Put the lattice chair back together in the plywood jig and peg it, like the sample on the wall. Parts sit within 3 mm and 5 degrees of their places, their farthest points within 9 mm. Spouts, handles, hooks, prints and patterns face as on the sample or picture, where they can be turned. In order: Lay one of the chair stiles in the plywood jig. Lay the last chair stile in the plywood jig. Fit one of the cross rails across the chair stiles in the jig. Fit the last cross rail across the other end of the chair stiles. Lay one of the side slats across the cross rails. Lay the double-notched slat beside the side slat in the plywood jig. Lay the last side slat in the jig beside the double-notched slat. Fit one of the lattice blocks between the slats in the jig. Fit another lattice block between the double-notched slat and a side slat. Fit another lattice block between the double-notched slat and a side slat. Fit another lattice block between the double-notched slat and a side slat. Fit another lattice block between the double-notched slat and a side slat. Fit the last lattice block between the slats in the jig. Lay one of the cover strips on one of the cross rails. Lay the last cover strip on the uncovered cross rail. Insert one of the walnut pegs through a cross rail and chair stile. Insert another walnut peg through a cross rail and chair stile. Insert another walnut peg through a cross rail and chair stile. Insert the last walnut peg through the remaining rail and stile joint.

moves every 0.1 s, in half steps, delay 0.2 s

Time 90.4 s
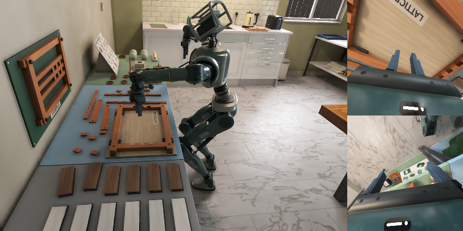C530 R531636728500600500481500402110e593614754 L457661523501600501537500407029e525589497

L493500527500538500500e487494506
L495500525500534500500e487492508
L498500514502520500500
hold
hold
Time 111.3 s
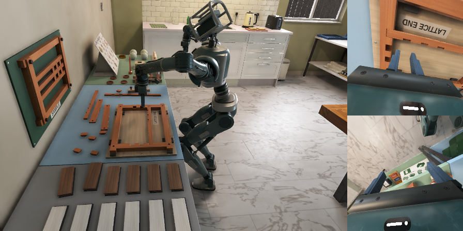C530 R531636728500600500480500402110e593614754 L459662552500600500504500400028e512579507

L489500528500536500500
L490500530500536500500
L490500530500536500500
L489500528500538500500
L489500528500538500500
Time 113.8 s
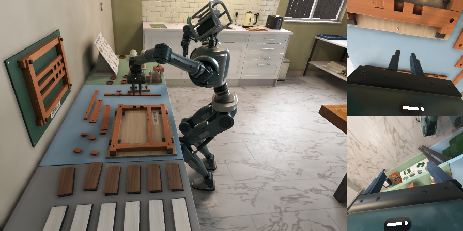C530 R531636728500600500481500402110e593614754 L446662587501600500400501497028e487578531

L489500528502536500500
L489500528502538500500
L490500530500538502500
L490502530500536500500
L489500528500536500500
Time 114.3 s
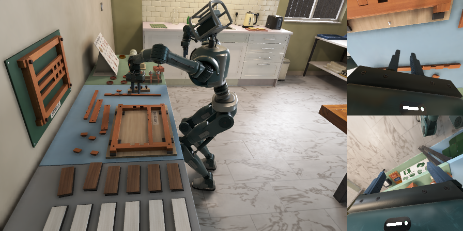C530 R531636728500600500480500402110e593614754 L443662594500600500404500529028e484580537

L489500528500538500500
L490500530500538500500e486516518
L489502528500536500500e483528512
L491500525500536502500e483536506
L494498519502526502500e488528501
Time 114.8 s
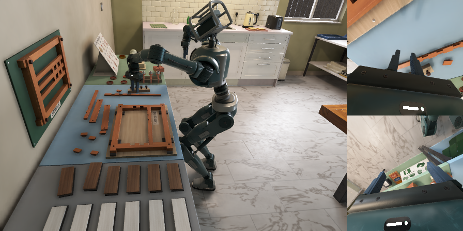C530 R531636728500600500480500402110e593614754 L440662602501600500421500561028e479584542

hold
hold
hold
R500500504500506500460 L503500494500498500500
R503500510500514500460 L510498483500496500500
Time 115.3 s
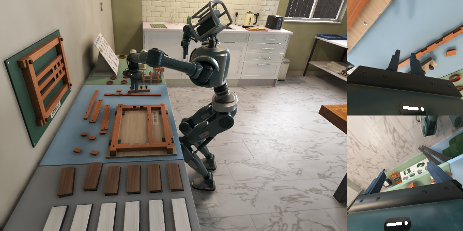C530 R531636728500600500481500402110e593614754 L439662604500600501428499570028e478588542

R504500520500526500460 L524494463500492500500
R505500528500534500460 L537490443500488500500
R508500533500536500460 L547488426500484500500e546476432
R508500535500538500460e523496491 L550486417500484500500e555478427
R508500535500538500464e521494491 L552486417498484498500e563482426
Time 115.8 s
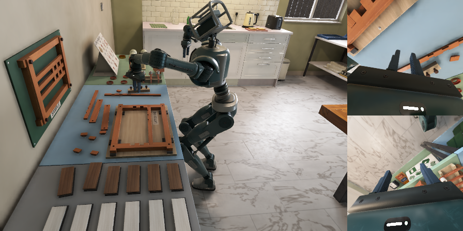C530 R532636734500600500457500410068e597615753 L447660592500600501422499563028e485585530

R508498535500536500500e521492491 L554486415498482498500e568490429
R509500537502536500500e521486491 L554486415500482498500e573506422
R508500535502538500500e523480489 L554486415500482500500e577528420
R506500535500538502500e523478489 L552486415498482500500e579548424
R506500535500538502500e521474487 L552486415498482498500
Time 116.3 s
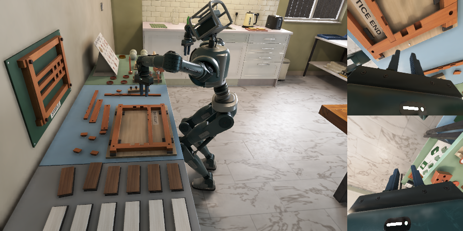C530 R535636744501600500428500431032e603611750 L462656569499600501413499549028e505585508

R506500535500538500500e517474490 L554486415498482498500
R506500533500536500500e519468488 L554486415498482498500
R505512528502532500500e520466485 L554486415498484498500
R505522522502526500500e517474488 L552486417498484500500e568630483
R501522512500516500500e511486493 L543488428498486498500e556600495
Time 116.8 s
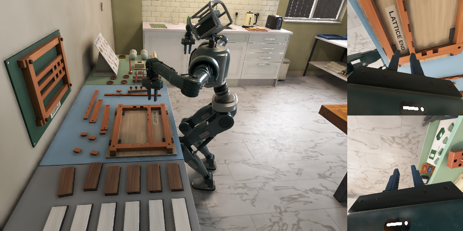C530 R537638753500600500407500462032e608603747 L478652544499600502406499533028e527613492

R500520504 L535492441498488498500e546556500
R500514500 L527494454498490498500e544518497
R502506500 L518494470498494498500e532498496
L508496485e514494498
L503498494
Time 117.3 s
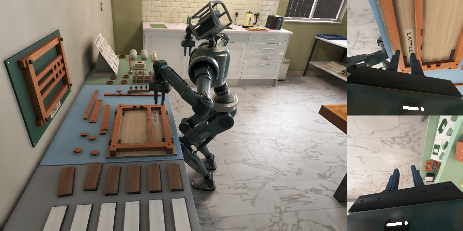C530 R537642754500600500406500467032e610601745 L486650532500600501403499525028e540627492

hold
L500500500
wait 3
B500500503
B500500510
B500501518
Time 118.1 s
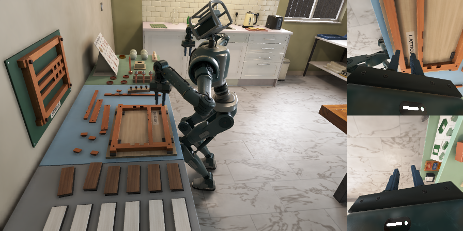C530 R537642754500600500406500466032e609601745 L486650531500600500403500525028e541627491

B500501526
B500501534
B500501541
B500501548
B500501554
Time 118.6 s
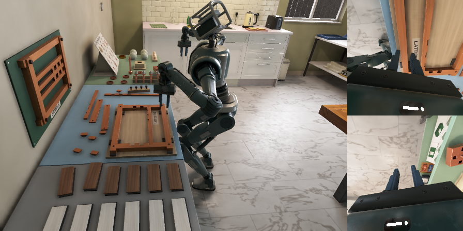C530 R524642750500600500409500458032e595601748 L495650523500600500401500515028e556627488

B500501559
B500501564
B500501569
B500501573
B500502576
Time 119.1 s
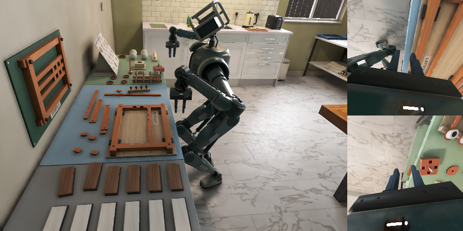C530 R497642736500600500421500439032e565601750 L519650508500600500400500493028e587627488

B500502579
B500502581
B500501581
B500501581
B500502581
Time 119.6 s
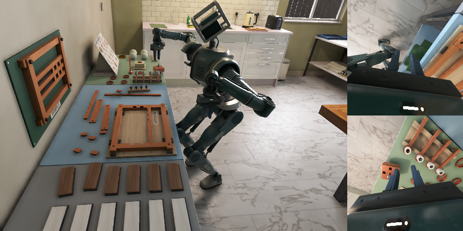C530 R466642708501600500443500418032e526601741 L555650497499600500407500463028e626627498

B500502580
B500502578
B500501575
B500501571
B500501567
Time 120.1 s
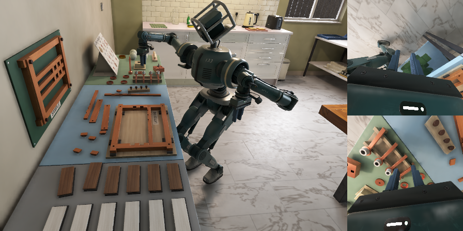C530 R444642671501600500471500404032e492601722 L593650497499600500422500437028e660627520

B500501562
B500501557
B500501551
B500501544
B500501537
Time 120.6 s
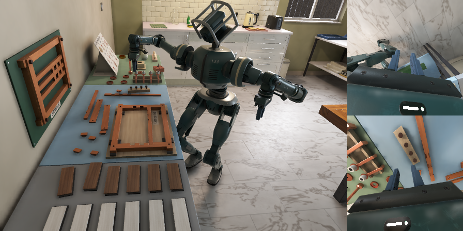C530 R436642638501600500495500400032e471601700 L622650506499600500440500420028e681627543

B501501530
B501501523
B500500515
R500500500 B499500507
hold
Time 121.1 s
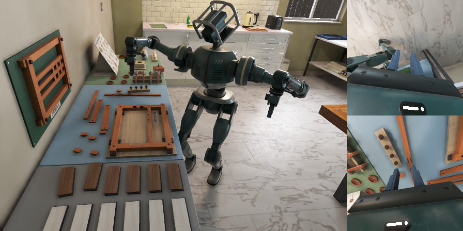C530 R435642621500600500507500400032e463601689 L635650512499600500450500413028e689627554

hold
hold
hold
R500504500500500500497
R502510498
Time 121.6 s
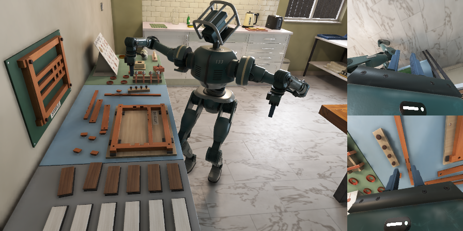C530 R435642621500600500507500400032e463601688 L636650513500600500450500413028e689627555

R501524496
R501540496
R500560498502500500500
R498576498
R498588498
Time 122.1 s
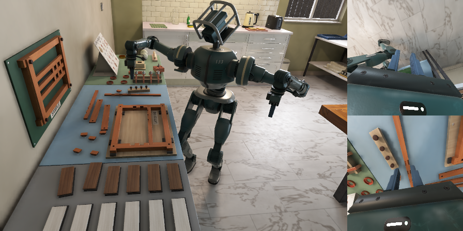C530 R435651620501600501507501400029e463600689 L636650513500600500450500413028e689627555

R500590500
R500578500
R500560500e494508497
R500534500
R500514500
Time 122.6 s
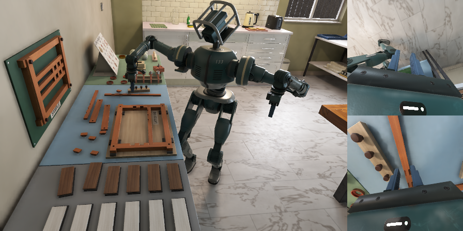C530 R435672620501600501507501400029e461601687 L636650513499600500450500413028e689627555

R500506500
R500502500
hold
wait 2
R500500498500498500500
R500504498
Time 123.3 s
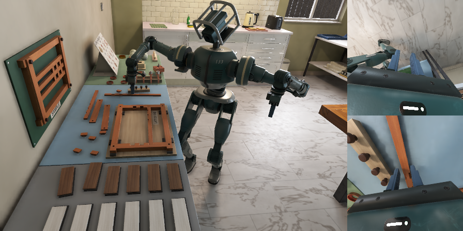C530 R435674620501600501507501400029e461601687 L636650513500600500450500413028e689627555

R500514498
R500522500
R500520500
R498516500
hold
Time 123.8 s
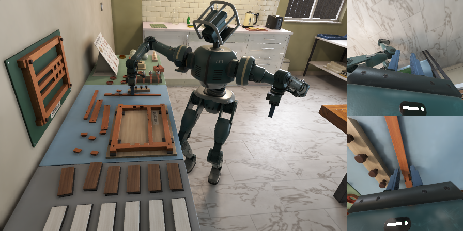C530 R435678619501600501508501400029e460601686 L636650513500600500450500413028e689627555

hold
hold
R500500500500500500471
hold
hold
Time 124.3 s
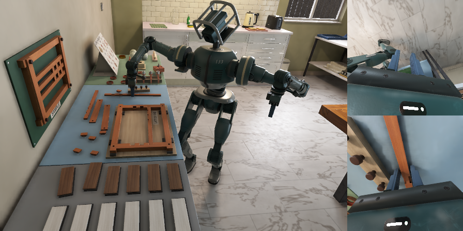C530 R435679619501600501508501400027e460601686 L636650513500600500450500413028e689627555

hold
hold
hold
R500486500
R502466498
R503436494500504500500
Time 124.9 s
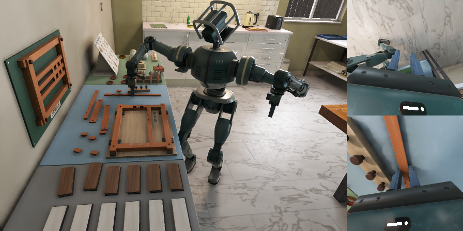C530 R435678619501600501508501400020e460601686 L636650513500600500450500413028e689627555

R506414483498512498500
R513426456498522498500
R518454431498530498500
R522480417496536500500
R523494412496536500500
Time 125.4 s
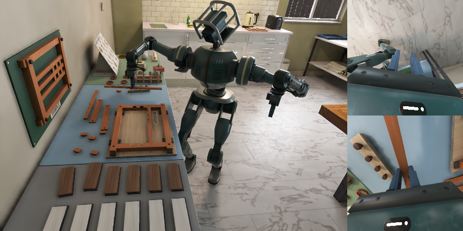C530 R437661610501600499493499400020e457602683 L636650513500600500450500413028e689627555

R525502410496536500500
R523502408496538500500
R523500410496536500500
R525500410494536501500
R523500410494536501500
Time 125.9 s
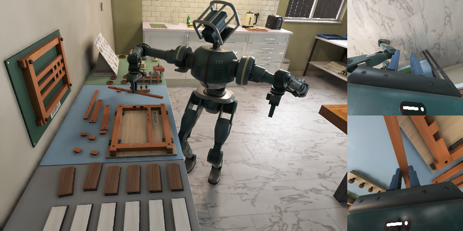C530 R444660584499600496456496410020e444612663 L636650513500600500450500413028e689627555

R523500410496536500500e477528410
R523502410498538500500
R525500410496538502500
R525500412496536502500
R523500412496536502500
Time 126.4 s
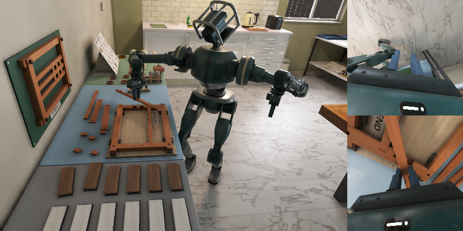C530 R450660561496600494430493429020e438620637 L636650513500600500450500413028e689627555

R523502410498536502500
R525500410498536502500
R525500412496536502500
R523502412498536502500
R523502412498536502500
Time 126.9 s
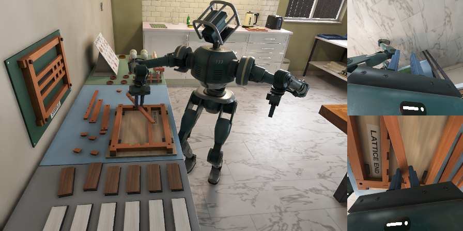C530 R457660536491599494410489457020e442624610 L636650513500600500450500413028e689627555

R524506416499534504500
R518524433499530504500
R512538454498524502500
R505536477498514500500
R501526494
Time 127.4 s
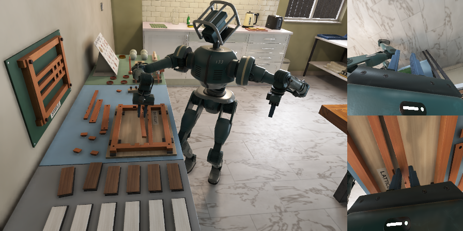C530 R462666516487599497402487487020e452625590 L636650513500600500450500413028e689627555

R500514500500502500500
hold
hold
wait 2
R494504499498498500500
R492510499
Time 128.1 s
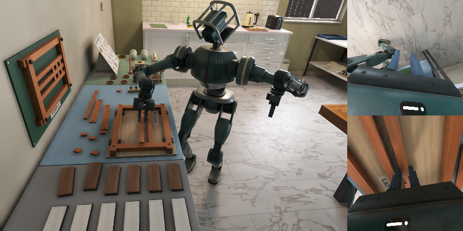C530 R462668516487599496402486489020e452627590 L636650513500600500450500413028e689627555

R494510503498498500500
R499506506
R499506504500500500500
R500510500
R502508500500500500500
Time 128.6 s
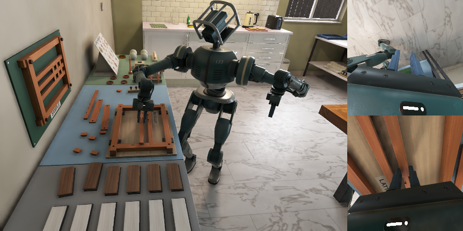C530 R461670516486599498402486488020e452627590 L636650513499600500450500413028e689627555

R506508499
R506508499500500496500
R506510499501500490500
R502518500502500482500
R500524500501500476500
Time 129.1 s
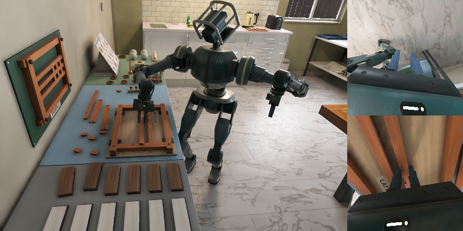C530 R462671516490600499401490487020e452627590 L636650513499600500450500413028e689627555

R498518498
R498518498495500495500
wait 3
R498514498496500499500
R498506498
R498494498
